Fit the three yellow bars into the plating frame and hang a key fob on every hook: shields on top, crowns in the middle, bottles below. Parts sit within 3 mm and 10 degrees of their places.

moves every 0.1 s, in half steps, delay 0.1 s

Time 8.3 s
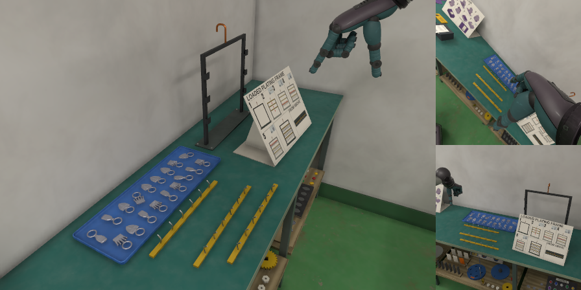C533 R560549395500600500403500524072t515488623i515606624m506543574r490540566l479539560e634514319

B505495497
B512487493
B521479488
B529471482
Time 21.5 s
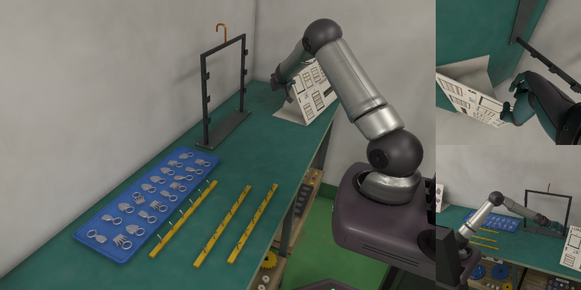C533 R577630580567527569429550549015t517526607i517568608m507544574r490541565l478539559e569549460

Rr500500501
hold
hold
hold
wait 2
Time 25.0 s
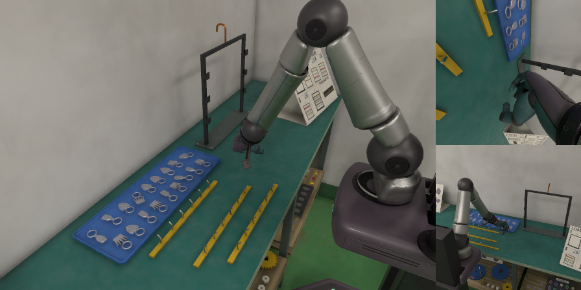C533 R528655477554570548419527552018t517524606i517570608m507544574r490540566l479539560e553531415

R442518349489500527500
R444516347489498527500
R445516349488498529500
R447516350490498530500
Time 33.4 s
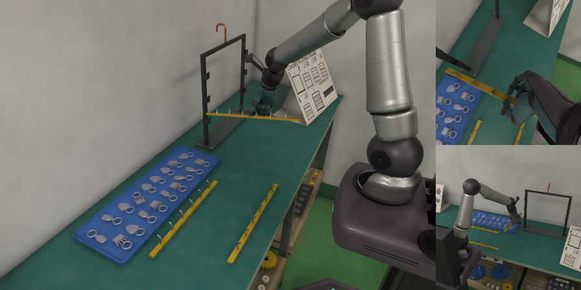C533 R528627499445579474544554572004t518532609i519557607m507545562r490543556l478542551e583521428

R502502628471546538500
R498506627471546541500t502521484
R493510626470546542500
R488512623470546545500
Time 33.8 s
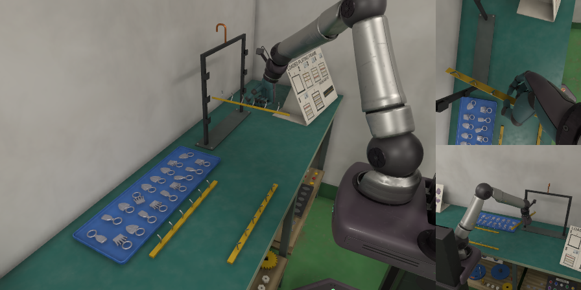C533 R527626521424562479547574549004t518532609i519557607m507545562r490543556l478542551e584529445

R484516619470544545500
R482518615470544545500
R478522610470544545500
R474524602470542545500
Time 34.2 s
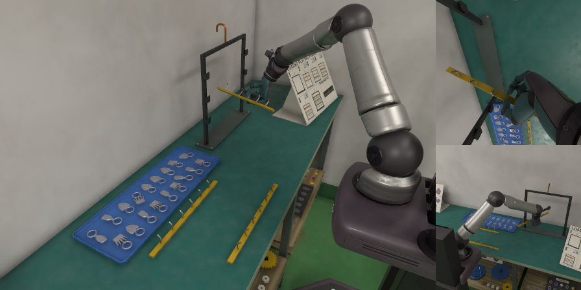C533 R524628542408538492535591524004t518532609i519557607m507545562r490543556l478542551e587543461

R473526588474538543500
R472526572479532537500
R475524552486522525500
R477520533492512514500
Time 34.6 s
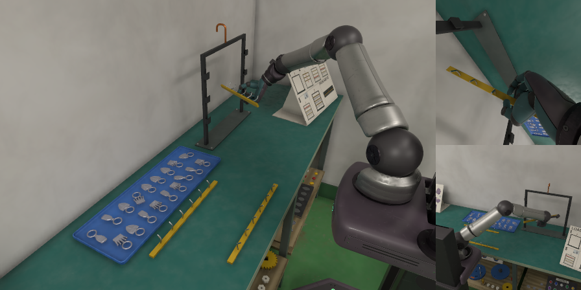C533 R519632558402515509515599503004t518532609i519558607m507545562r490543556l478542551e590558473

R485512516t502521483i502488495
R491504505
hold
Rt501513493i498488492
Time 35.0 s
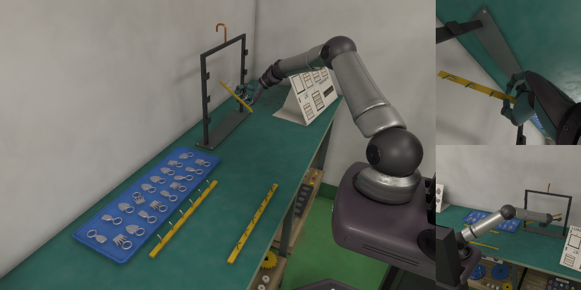C533 R517634563401509514509600498000t519541603i524553607m507545562r490543556l478542551e589565476

Rt501511495i498489493
Rt499499504i496498502m500499512r500497510l501497509
Rt501498502i499501501
Rt502506498i501495497m499500507r500498506l501499505
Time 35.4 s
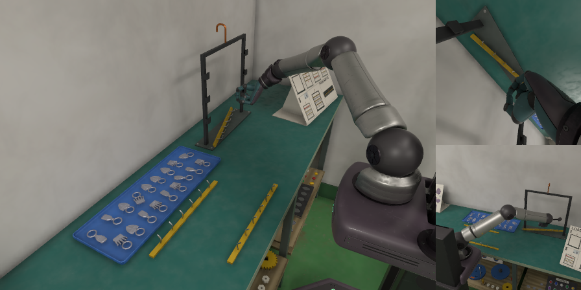C533 R516634563401509514509600499000t517542604i519552606m507544565r490542558l478541553e589565476

Rt502513492i503488491m500500498r500501498l500501498
Rt502515491i503485491m500500497r500500497l501500497
Rt502510494i502490494m500500498r500500498l500500498
R504494495504496498500t502507496i502494496
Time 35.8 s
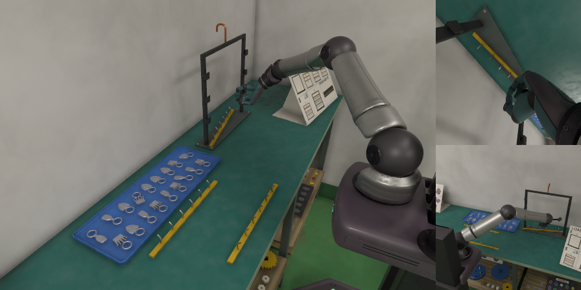C533 R516634563401509514509600499000t517542605i519552607m507544570r490541562l479540556e589565476

R511490493511490496500t501497500i500504499m500500501r500500502l500500501
R513490493523476493500t499488499i497514500m500500504r500500503l500500503
R513490493536462490500t499484502i496517501r500501503
R509494495547450486500t499487502r500500502
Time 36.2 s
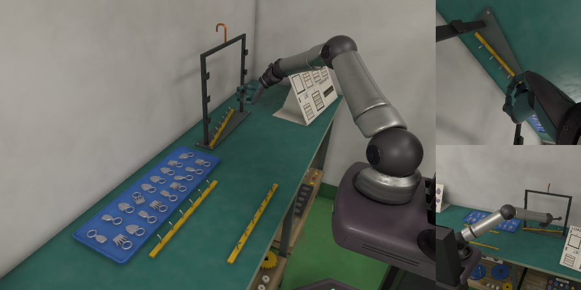C533 R517633562401511509511599504000t518539604i520557606m506544572r490540563l479539557e589564476

R507500498553444483500i499505501r500500502l500500501
R503506500556440480500
R499508502559438480500
R496510502560436478500
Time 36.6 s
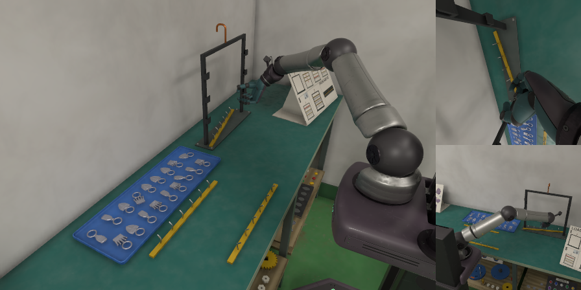C533 R519634561403520484514593535015t517526606i518569608m506544574r490541566l478539559e589567478

R493512502560436478500i500499500
R490514503558436477500
R488518503557438479500
R486520505558438477500
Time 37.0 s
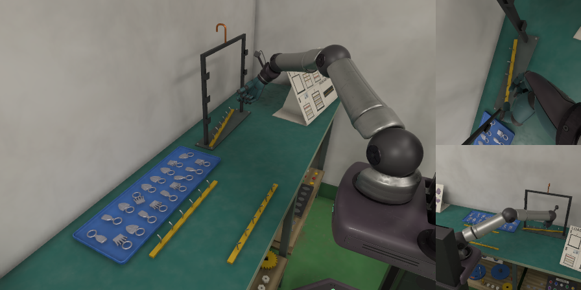C533 R518636561415538463507577564015t517526606i518568608m506544574r490541566l478539559e586572479

R484524505558438477500
R484524505560438475500
R482526504558438474500t500501500
R479526504558438474500
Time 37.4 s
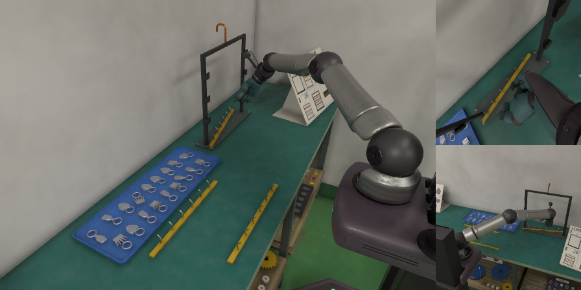C533 R517642562440565453485549586015t517526606i518568608m506544574r490541566l478539559e582577480

R479530504558438474500
R478532503558438471500
R478530503558440471500
R476530502559440470500
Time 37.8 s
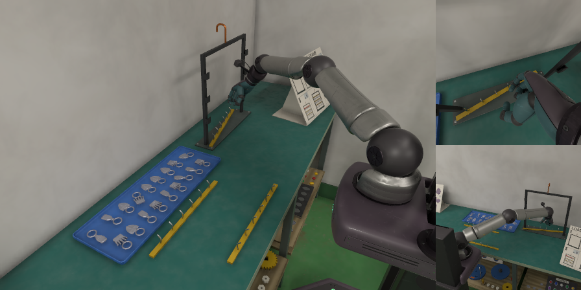C533 R514648564468586462459524588014t517527606i518568608m506544574r490541566l478539559e577579479

R476530502559440470500
R476530502559440470500
R476532502559442470500
R476534502559442470500
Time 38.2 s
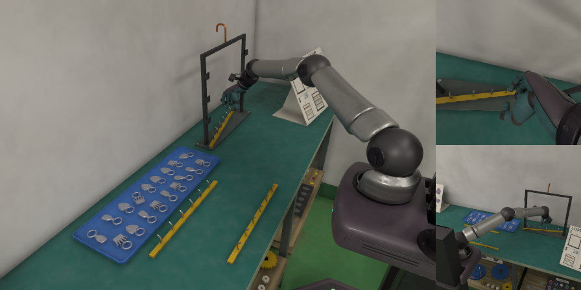C533 R511654565493599486433506574014t517527606i518568608m506544574r490541566l478539559e573578477

R477534500559442470500
R477530500555446472500
R479528501551452474500
R480526502540462478500
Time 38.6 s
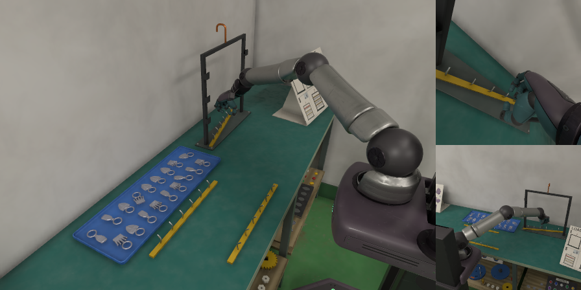C533 R508660567509598519413499549014t517527606i518568608m506544574r490541566l478539559e571576476

R480526502528474484500
R486520502516484492500
hold
R500504500
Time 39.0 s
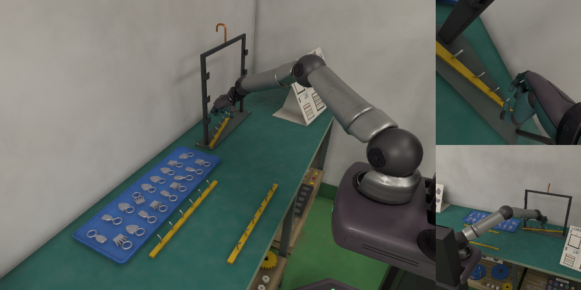C533 R505664569514591539406500533014t517527606i518568608m506544574r490541566l478539559e569578476

hold
hold
hold
hold
hold
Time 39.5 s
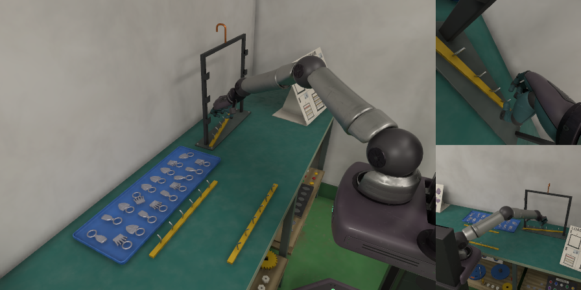C533 R504664569513591540405500532014t517527606i518568608m506544574r490541566l478539559e569578476

hold
R501496496
R499496494
hold
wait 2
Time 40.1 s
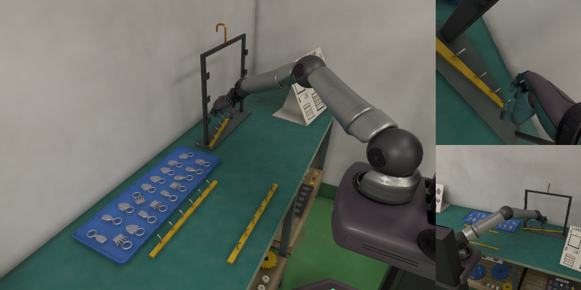C533 R504664569513591540405500532014t517527606i518568608m506544574r490541566l478539559e569578476

R501500498
R501510496501498498500
R499524494
R499538494500496500500
R499544494500498500500
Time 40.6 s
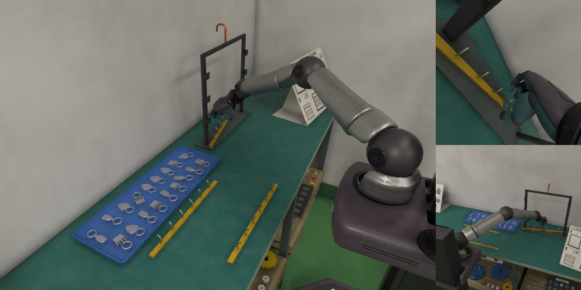C533 R504667568514590540405500531014t517527606i518568608m506544574r490541566l478539559e569579476

R502544497
R502540497
R500530497
R500522497
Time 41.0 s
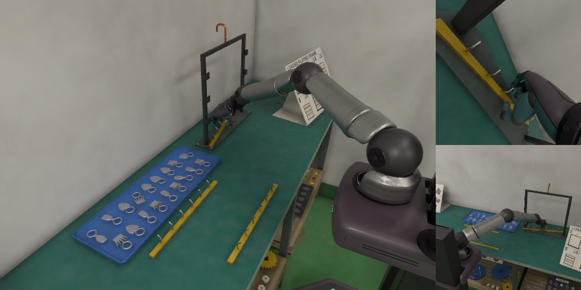C533 R504674568513591540405500530014t517527606i518568608m506544574r490541566l478539559e569584477

R500512497
hold
hold
hold
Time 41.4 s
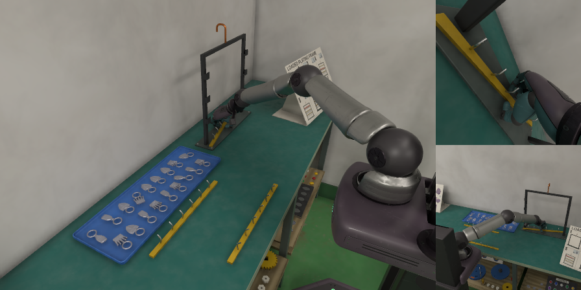C533 R504676568513590541405500530014t517527606i518568608m506544574r490541566l478539559e569586478

hold
R501502498
R501506498
R501508498
R501510498
R501498498i499500500
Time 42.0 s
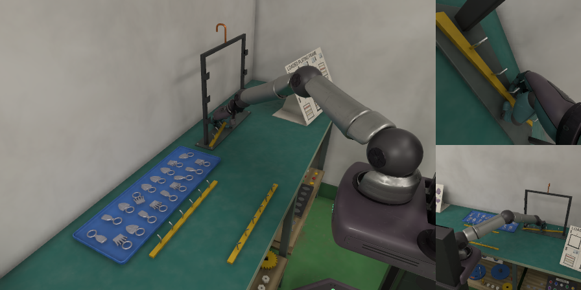C533 R504677568513590541405500530014t517527606i518567607m506544574r490541566l478539559e569587478

hold
Rt500499500i499501501
hold
hold
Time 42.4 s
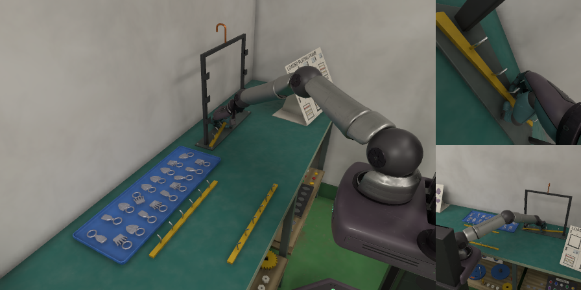C533 R504677568513591540405500530014t517526606i517567607m506544574r490541566l478539559e569587478

hold
R503502500t501503500i500497501
R504504501t501505500i501495500
R504506501
Rt500503500i501495500
Ri500496501
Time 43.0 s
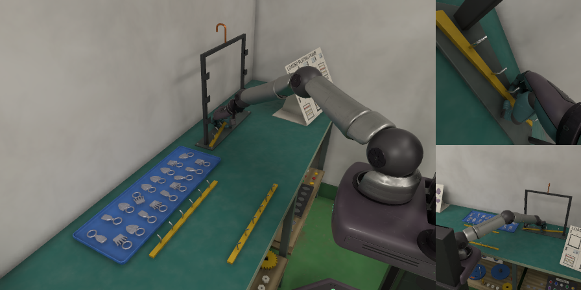C533 R504677569513590541405500530009t518530606i518564607m506544574r490541566l478539559e569587478

Rt500501500i500496501
Rt500502500i500501501
Rt501500500i500500501
Rt501505498i501495498m500500499r500500499l501500499
Rt501511495i502488495m500500497r500500497l501500497
R502502497t502515492i503485492
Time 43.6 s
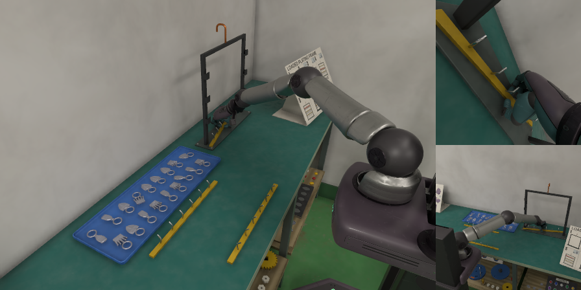C533 R504677569513590541405500530005t518532606i518561607m506544574r490541566l479539559e569587478

R502498497m500500497r500500497l501500497
R502492497t502516492i503484492m500500497r500500497
R502486497m500500497r500500497l500500498
R501478493t501514492i503485492m500500497r500500497l500500498
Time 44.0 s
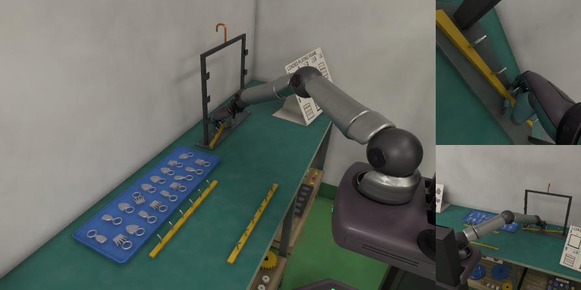C533 R504677569513591540405500530004t518533606i519560608m507544569r490540561l479539555e569587478

R498470486t500509495i501490494m500500497r500500497l500500498
R497466475t501510495m500500497l500501498
R494468465t500507496i502493496m500500497r500501497l500501498
R494474462t500509495i502491495m500500497
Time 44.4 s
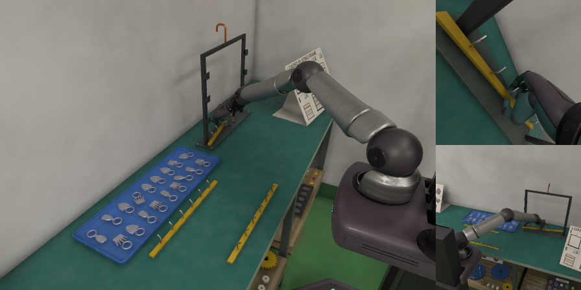C533 R504673566513591540405500530004t518533607i518559608m507544565r490540558l479540553e569583477

R495482468t500511494i502490494m500501498l500501499
R497490478t500512494i502488493r499501499
Rt500514493i502487492l500501499
Rt501515491i502485490r499502499
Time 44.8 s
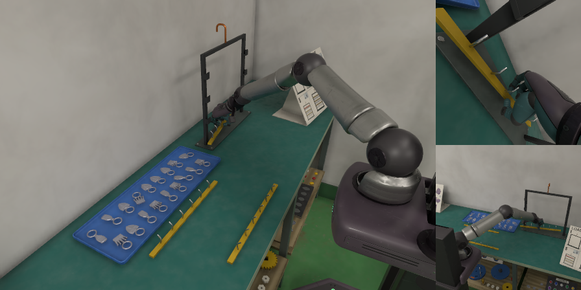C533 R503671562513590541405500530004t518533606i520559608m507545563r490542556l478541551e569576475

Rt502516491i502484490
hold
hold
hold
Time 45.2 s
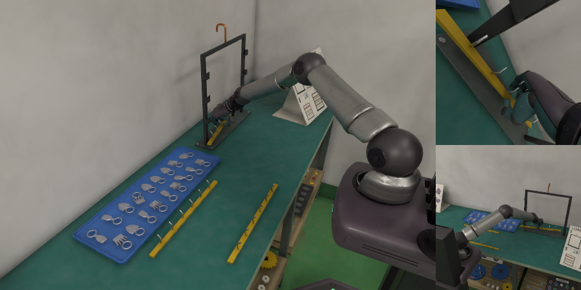C533 R503671562513590540405500530004t518533607i519559608m507545563r490543556l478542551e569576475

hold
R508496493
R518496486
R537496475
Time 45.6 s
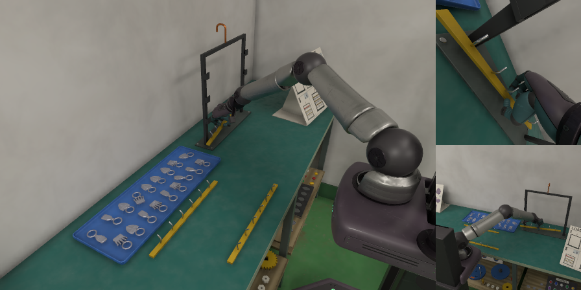C533 R503671561513590540405500530004t519533607i519559608m507545563r490543556l478542551e569576475

R554496466
R572496457
R586498448
R593498443
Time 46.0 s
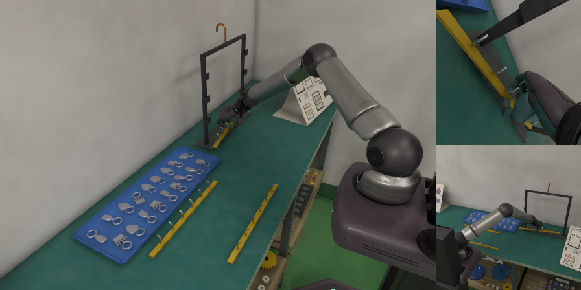C533 R511670557513590541405500530004t519533607i519559608m507545563r490543556l478542551e575569475

R597498441
R590500443
R582506450
R569512457
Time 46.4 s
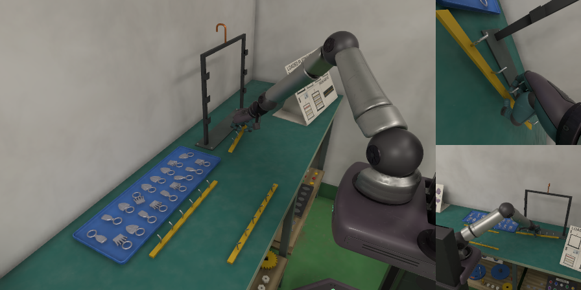C533 R527671547513590541405500530004t519533607i519559608m507545563r490543556l478542551e589561474

R557520466
R540524475
R526528482
R513528490
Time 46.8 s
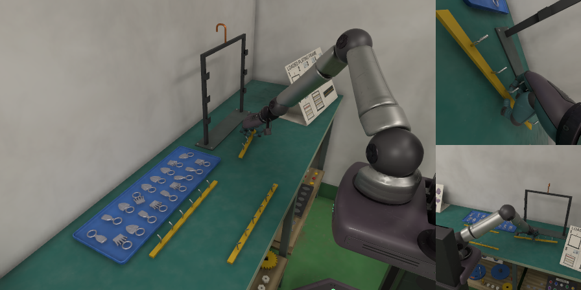C533 R536674542513590541405500530004t519533607i519559608m507545563r490543556l478542551e598559475

R506524492
R501516496
R501506498
hold
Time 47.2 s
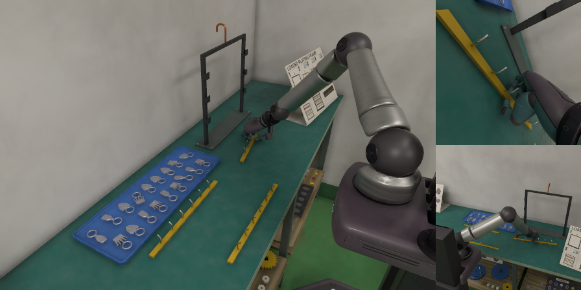C533 R537678541513590540405500530004t519533607i519559608m507545563r490543556l478542551e599562476

hold
hold
R501500498t500508496i502491495
Rt500500501i500499500
Rt500497501i500502500
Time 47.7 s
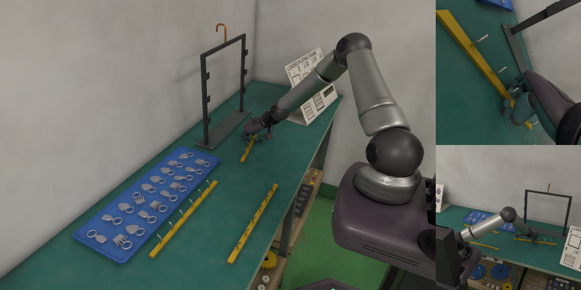C533 R537679541513590541405500530004t519533607i519559608m507545563r490543556l478542551e599562476

Rt500495500i499504500
Rt500493500i499509499m500499503r500499502l500499501
Rt499493500m500499506r501497503l501498505
Rt498494501i498506500m500500506r500499505l500499504
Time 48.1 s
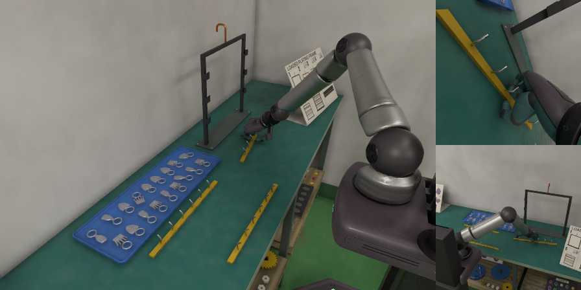C533 R537679541513590541405500530013t519527607i518566608m507544565r490542557l478541551e599562476

Rt498497499i499501500m500500506r500499503l501498504
Ri500499500m500500505r500501505l500499504
Rt500502499m500499504l501499504
Rt500503500l500501503
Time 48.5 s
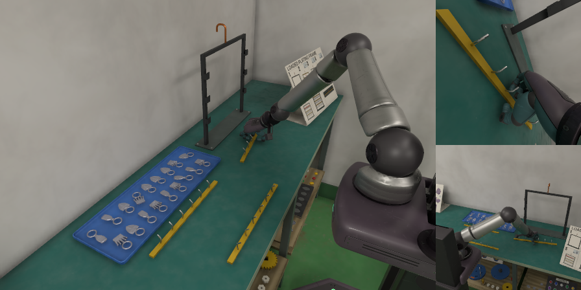C533 R537679541513590540405500530018t517523606i517568608m507544572r490541562l478539557e599562476

Rr500500502l500500502
Rl500500501
Rr500499501
R500496497r500499501
R500488497
R500476497
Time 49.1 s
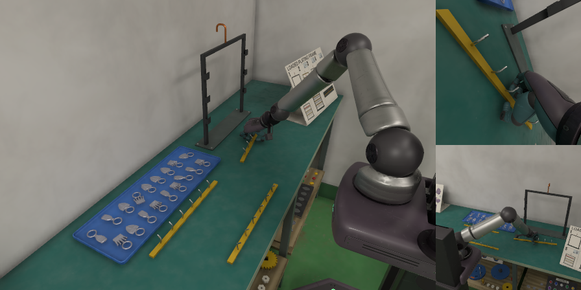C533 R537679541513590540405500530015t517526606i517568608m507543574r490541565l478539560e599562476

R501458498
R501440498
R501426498
R501422496
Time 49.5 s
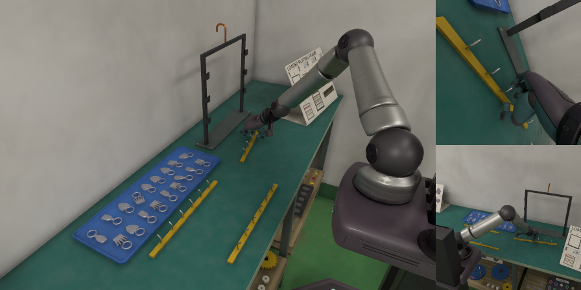C533 R537673541513590541405500530015t517526606i517568608m507543574r490540566l478539560e599558474

R496434482499508502500
R491456463497516500500
R481478430496526499500
R477494399496532499500
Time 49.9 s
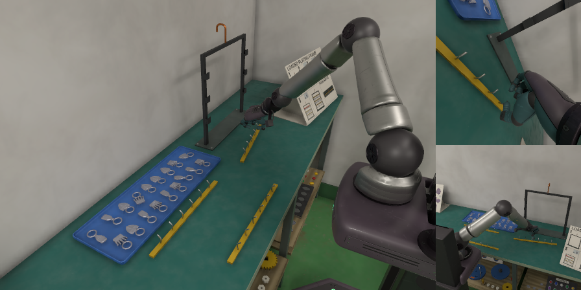C533 R537663539514591540406500533015t517526606i517568608m507543574r490540566l478539560e597549468

R475500369496534499500e371438408
R477504353497532500500e378444400
R482504344498528499500e394452398
R484504341498522499500
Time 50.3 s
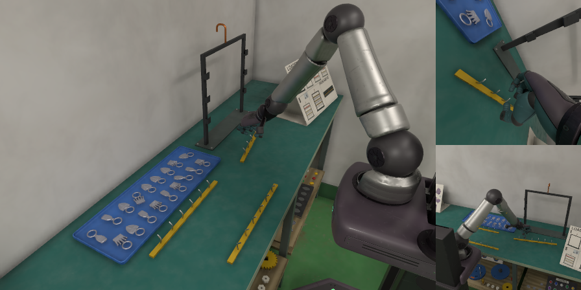C533 R533663520520592534413501549015t517526606i517568608m507543574r490540566l478539560e578539455

R487502341500516497500
R488502339500512497500
R491500339
R492498337
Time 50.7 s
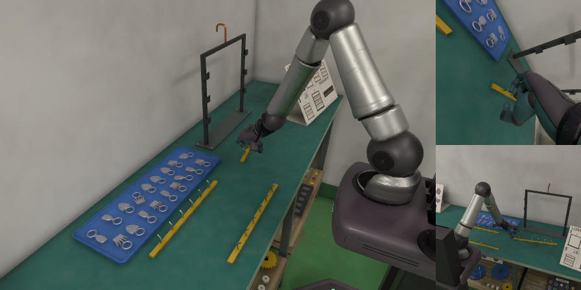C533 R530663494524592531419502558015t517526606i517568608m507543574r490540566l478539560e566533440

R495498337501500498500e474478422
R495496337501498498500
R498496336503494500500
R499496338503492500500
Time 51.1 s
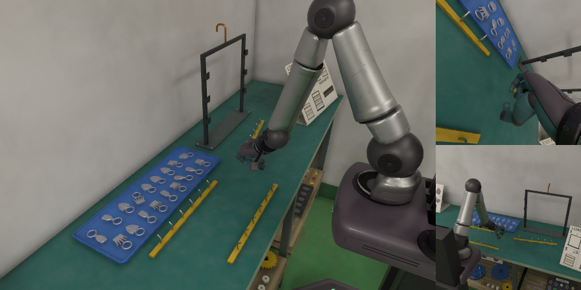C533 R528663468525592532419501559015t517526606i517568608m507543574r490540566l478539560e560529426

R501498339503488500500
R502500344503488500500
R505504360503486500500
R505510380503486500500
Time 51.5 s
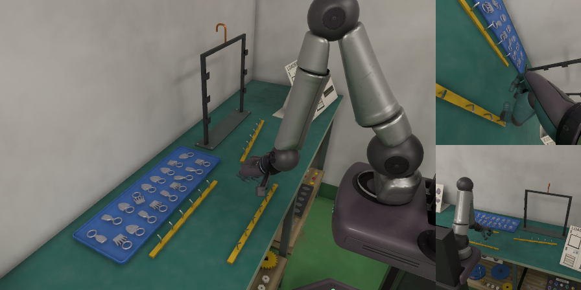C533 R528663441523591535416500555015t517526606i517568608m507543574r490540566l478539560e557528414

R506516414
R503520444500494500500
R502516471
R503510487
